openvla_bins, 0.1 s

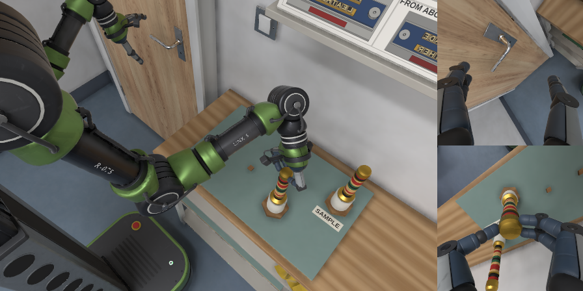R 184 81 829, 2 55 84, -36 -78 52, 27, tips 0 -23 127, 12 21 130, -12 21 130. L -270 -366 1042, 38 -3 92, -2 100 4, 126, tips 0 75 145, 12 -74 147, -12 -74 147. Base. Camera 1775, -2 -56 -83

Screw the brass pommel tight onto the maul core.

127 128 128 127 113 108 56 128 127 129 128 130 128 128 130 128 128 128 128 128 128 128 255 128 128 128 128 128 128 128 128 128 128 128 128
